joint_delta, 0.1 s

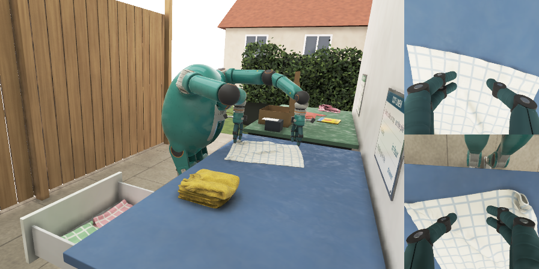R joints 83 52 -79 138 78 -85 9, 272 -105 889, 1 0 -100, -9 100 0, 53, tips 0 -36 146, 12 35 147, -12 35 147. L joints 105 19 -103 50 -67 72 -21, 573 10 895, 1 2 -100, 38 -93 -1, 53, tips 0 36 145, 12 -35 146, -12 -35 147. Torso joints 477. Base. Camera 695 -1500 1290, -40 88 -26, 91 42 4

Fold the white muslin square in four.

R495473481488476505446501t500500500i500500500m500500500 L476447509399495510398501t500500500i500500500m500500500
